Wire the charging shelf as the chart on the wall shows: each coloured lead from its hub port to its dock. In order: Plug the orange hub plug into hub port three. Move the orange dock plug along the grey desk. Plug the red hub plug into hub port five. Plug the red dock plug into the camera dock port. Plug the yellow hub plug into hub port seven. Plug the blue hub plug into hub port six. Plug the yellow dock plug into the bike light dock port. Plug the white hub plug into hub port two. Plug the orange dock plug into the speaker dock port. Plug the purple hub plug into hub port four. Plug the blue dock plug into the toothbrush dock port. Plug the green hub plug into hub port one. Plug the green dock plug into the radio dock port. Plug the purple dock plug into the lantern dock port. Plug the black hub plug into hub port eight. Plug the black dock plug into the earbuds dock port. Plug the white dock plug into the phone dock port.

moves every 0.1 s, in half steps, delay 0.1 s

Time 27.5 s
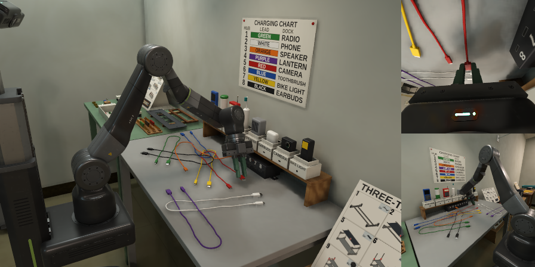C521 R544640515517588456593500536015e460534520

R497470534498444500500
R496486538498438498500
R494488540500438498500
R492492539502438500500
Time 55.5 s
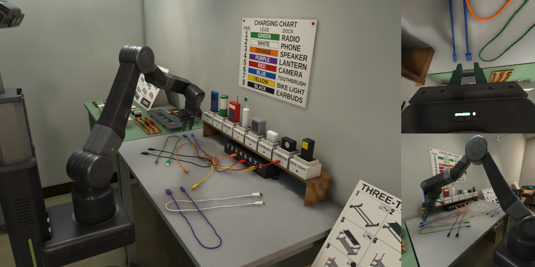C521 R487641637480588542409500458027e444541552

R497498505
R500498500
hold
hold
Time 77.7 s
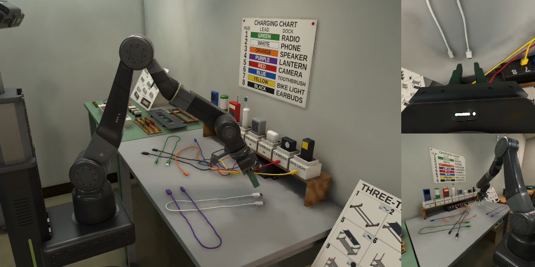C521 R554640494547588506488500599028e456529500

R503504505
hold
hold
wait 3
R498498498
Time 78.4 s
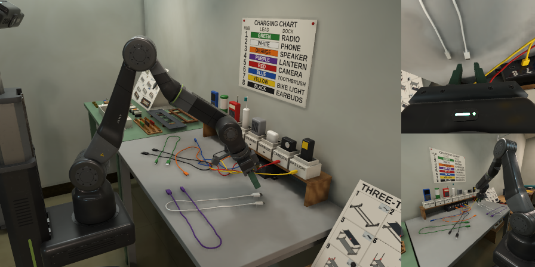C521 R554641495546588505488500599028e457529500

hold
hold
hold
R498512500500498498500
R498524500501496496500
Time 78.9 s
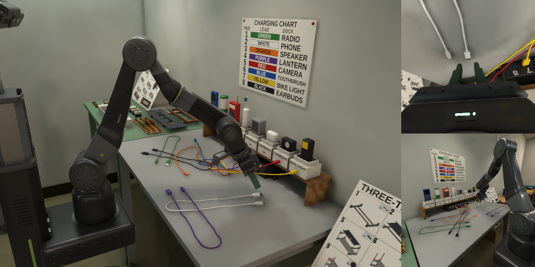C521 R554642494547588506488500599028e457529500

R500534498501494496500
R500538498
R498530500
R498520502500498500500
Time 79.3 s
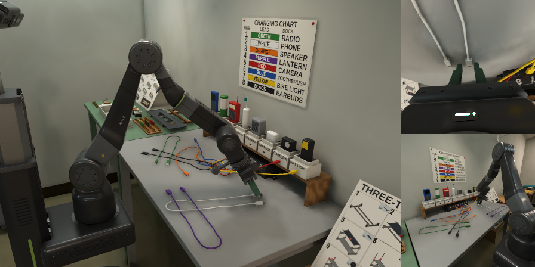C521 R555650494548587507485500599028e462532500

hold
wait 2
R498498500500500500472
hold
hold
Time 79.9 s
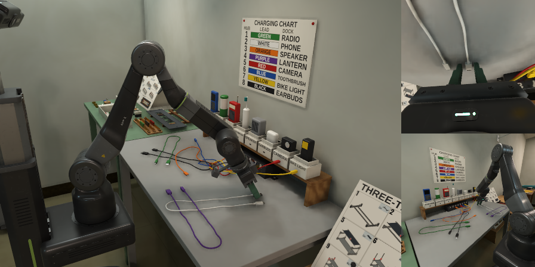C521 R555651494548588508484500599028e463532500

hold
hold
hold
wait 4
R490476500
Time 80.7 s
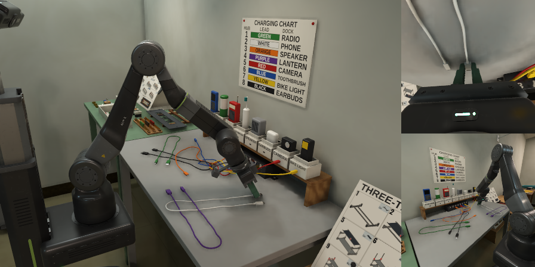C521 R555651494548588508484500599014e463532500

R479452502
R451438502
R427438507498496500500
R421440526498492498500
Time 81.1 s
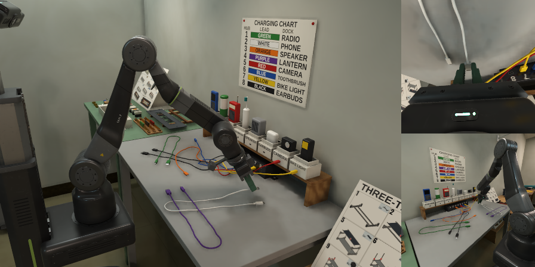C521 R547641494548587508484500599014e449525499

R424448550500492500500
R431456567502490500500
R439462579502488500500
R445466587500486500500
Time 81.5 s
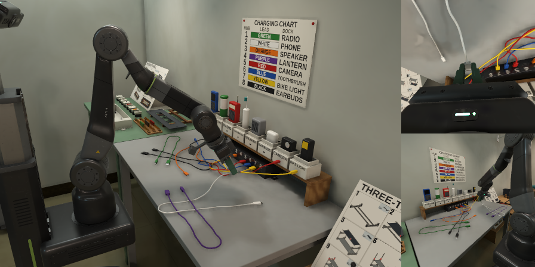C521 R531630506548587511477500597014e430520500

R450472592500486500500
R456478595502486500500
R463484601502486498500
R470492604502486498500
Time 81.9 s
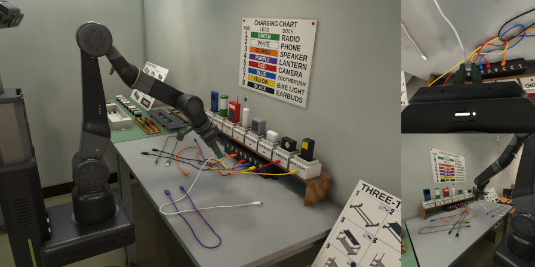C521 R521624526547587516467500595014e420519500

R478500608502488500500
R483504609502488500500
R490506606502486500500
R512516599502488498500
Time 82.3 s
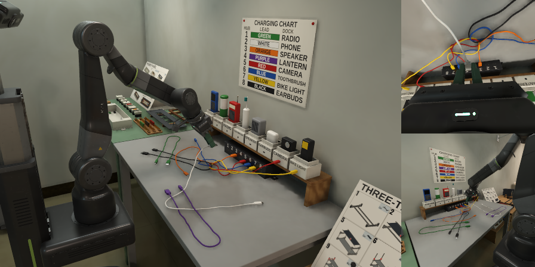C521 R516624549546586520459500591014e423519506

R537528587500492498500
R556536573500496500500
R562538558502498500500
R553542540
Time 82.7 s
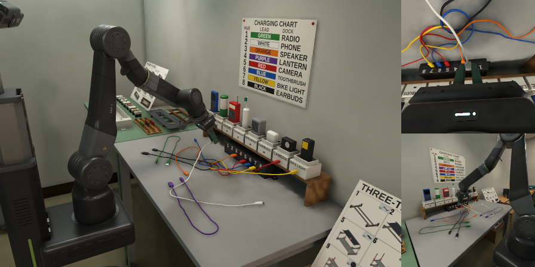C521 R525631567545586523454500589014e437524519

R539546527
R527548518
R516546510
R509536504500498500500
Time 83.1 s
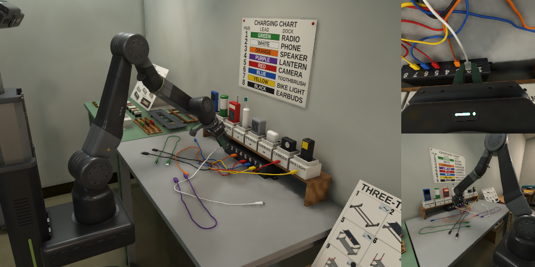C521 R533641573545586523454500589014e446530527

R506526501
R502512500
R498504498
hold
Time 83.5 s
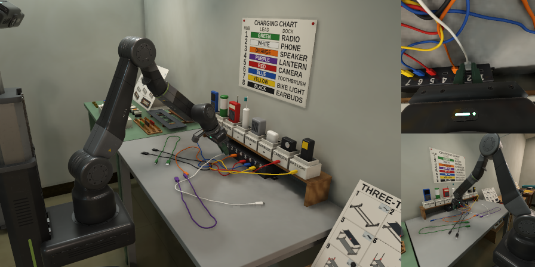C521 R534646573545586524453500588014e449532529

hold
hold
hold
hold
R500498498
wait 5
R504498501500500498500
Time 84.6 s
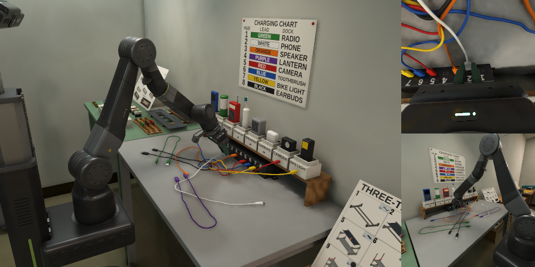C521 R534646573545586524453500588014e449532529

R509498504
R511498506
R509498504
R509498504
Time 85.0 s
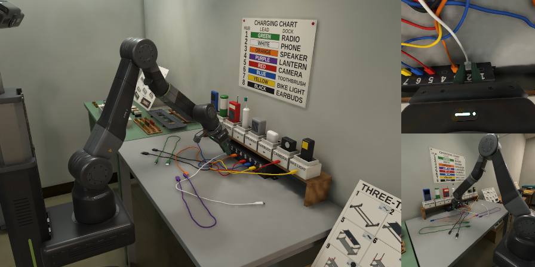C521 R536646574545586524453500588014e450532530

R513498507
R517498508
R519498508
R517498508503500496500
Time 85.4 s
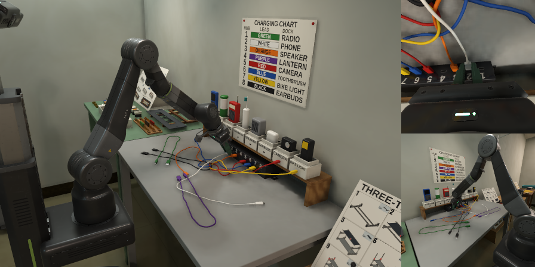C521 R538646575544587523453500588014e452533531

hold
hold
hold
R506498501
R500498500
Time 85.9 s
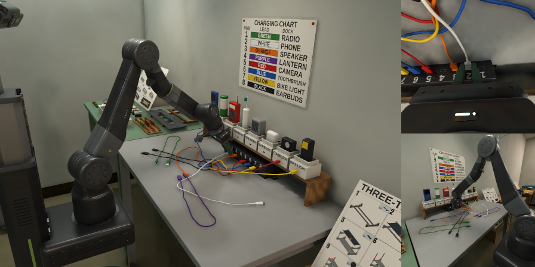C521 R538646575544587524453500588014e452533531

R498498498
R498498498
R498498498
hold
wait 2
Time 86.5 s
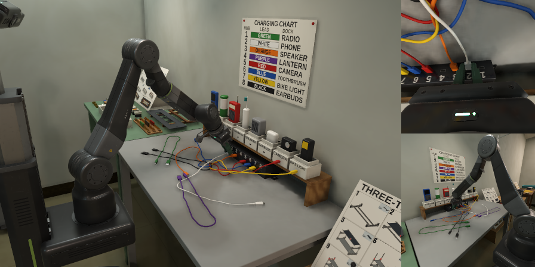C521 R538646575545586524453500588014e451533531

R500498498500500500510
hold
hold
R500498500
hold
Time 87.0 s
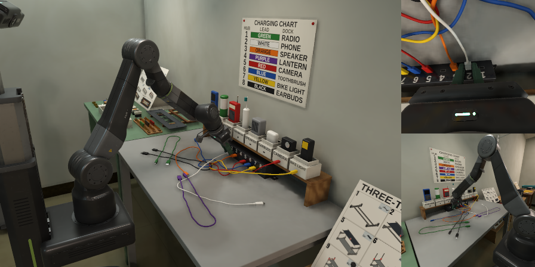C521 R538646575545586524453500588024e452533531

hold
hold
hold
R486480491500502498500
R469460481500504500500
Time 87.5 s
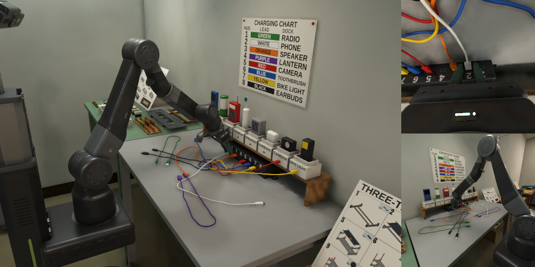C521 R537645575546586524454500589024e450532530

R446456464500518500500
R429464448500536502500
R421474439500552502500
R422486435500560502500
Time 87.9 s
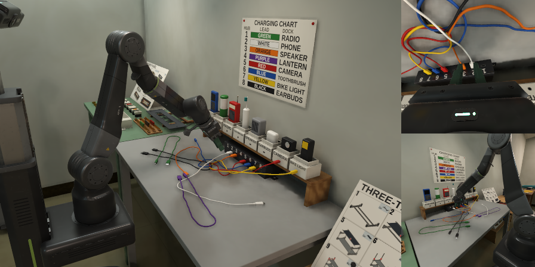C521 R523637564549586512477500597024e437525521

R431498439500564502500
R440506443500568502500
R444510445500568502500
R444510445502566502500
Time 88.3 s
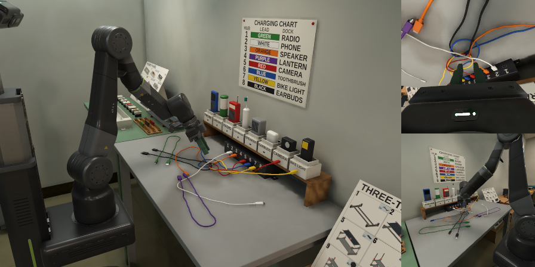C521 R509637552548587487526500597024e430523519

R444510445501568504500
R444512447501568504500
R443512451502566502500
R444510454502560502500
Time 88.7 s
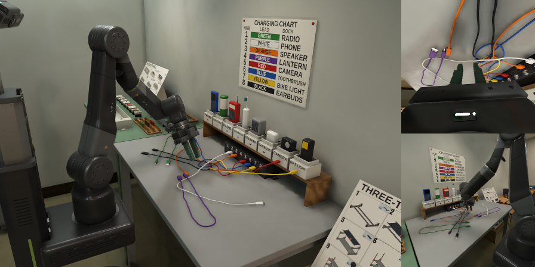C521 R497640540535588467569499572024e428522519

R458506465500546502500
R476504479500528502500
R488502489500514502500
R493502494500506502500
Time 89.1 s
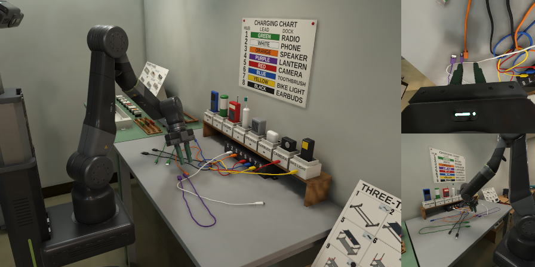C521 R491641535525588460585500553024e428522519

R498500500500502500500
R500500500
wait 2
R495504505504502503490
R491512514505504503500
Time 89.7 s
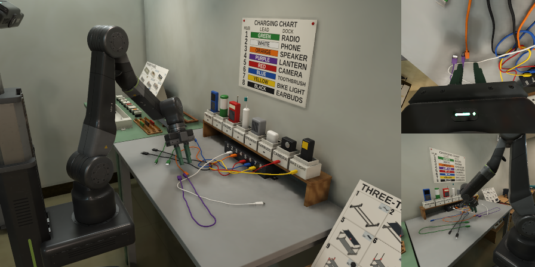C521 R490641535525588460585500552024e428522519

R488524520507504504500
R487532522509504506500
R491532512
R497528504
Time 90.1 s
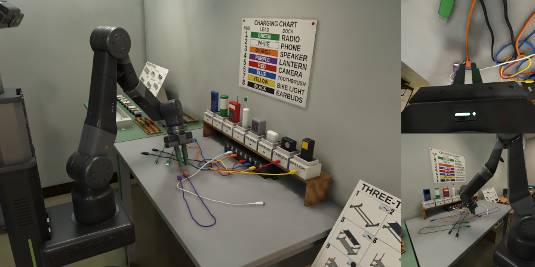C521 R488647539520591464587500550014e431524523

R498520500
R498514498
hold
R500502500
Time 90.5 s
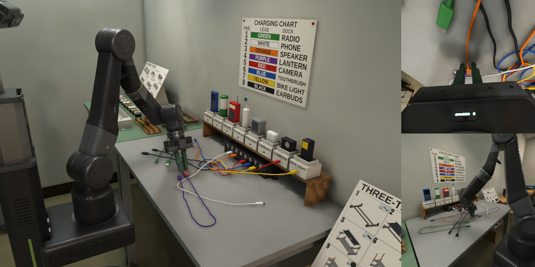C521 R488651539520591464587500549014e432525526

R500500500502500500485
hold
hold
hold
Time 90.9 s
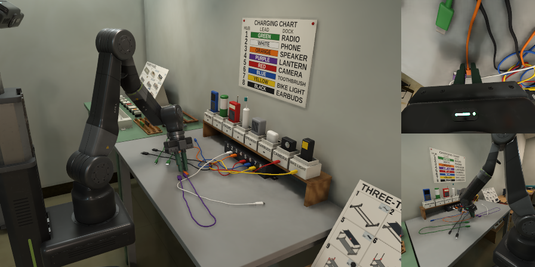C521 R488651539520591465587500549002e432525525

hold
hold
R504496511
R508494522
R509498524
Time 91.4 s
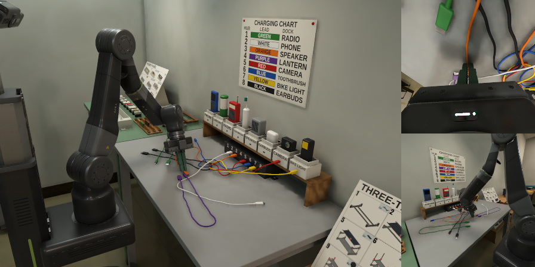C521 R489651541520592465587500550002e433525527

R506504522500500500522
R503504513
hold
hold
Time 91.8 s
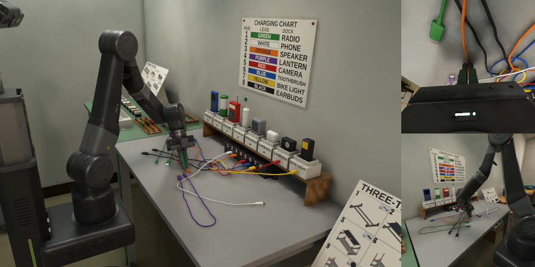C521 R490651545520591465587500549019e434526529

hold
hold
R502496492496498497500
R505492487493498494500
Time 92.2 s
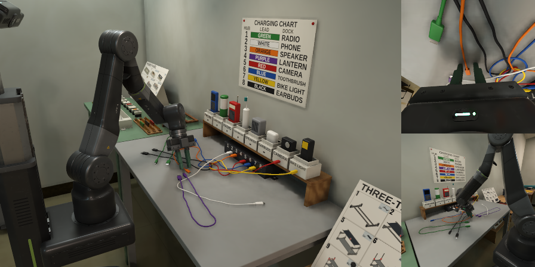C521 R490651544521591464587500550024e434526529

R508494479493498494497
R511500476493498496500
R508502479
R505502487
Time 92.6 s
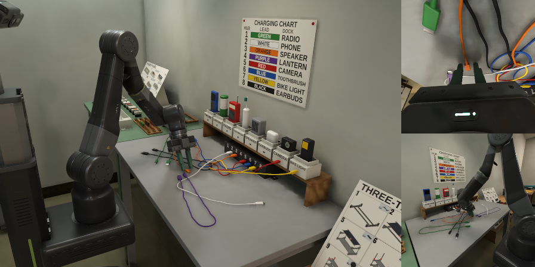C521 R492651540524589460586500551021e435527529

hold
R500500498
R500500500500498500479
hold
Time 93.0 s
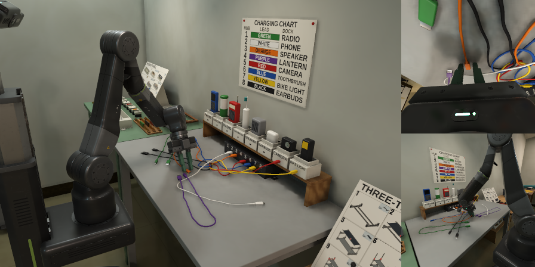C521 R493651539524588460586500551011e435527528

hold
hold
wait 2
R498474498
R503446495500498500500
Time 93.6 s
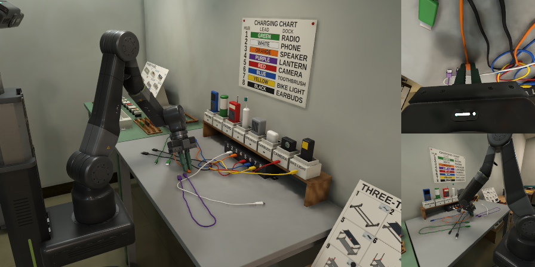C521 R493649540524588460586500552011e434526527

R521430478500486500500
R541426460498472500500
R558430445498460498500
R568438441500452498500
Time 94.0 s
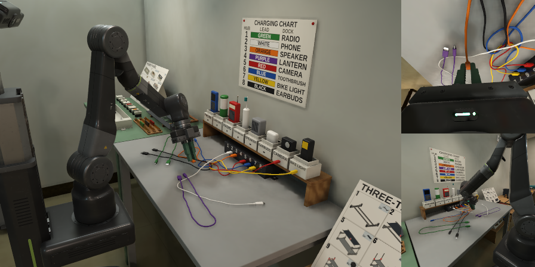C521 R501634532531588465574500567011e427521513

R573446444498444500500
R578454449498438498500
R578466459498434498500
R576474469498432498500
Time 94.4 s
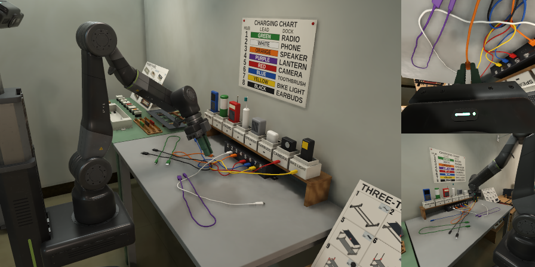C521 R517624521544588483537500593011e423519503

R572480488498432498500
R567482512500432498500
R560488547500432500500
R554494577498436500500
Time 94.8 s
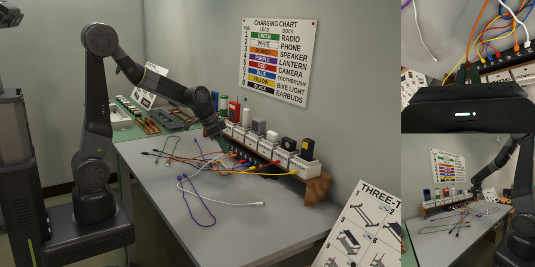C521 R532620524547588507486500599011e428520503

R551502588498444500500
R548508584500454500500
R546516563502472498500
R545520540
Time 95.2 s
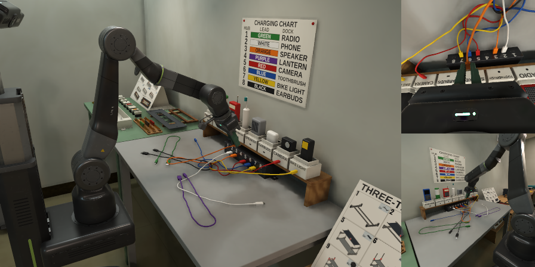C521 R543622541543588521455501589011e440524510

R536516522500498500500
R526506514
R513500507
hold
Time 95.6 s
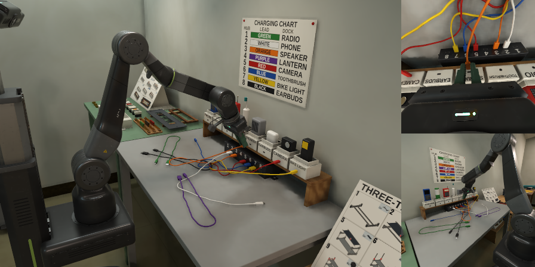C521 R550624545542588521454501589011e447526513

hold
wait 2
R504498503503500496500
R509498506503500495500
R511498504503500495500
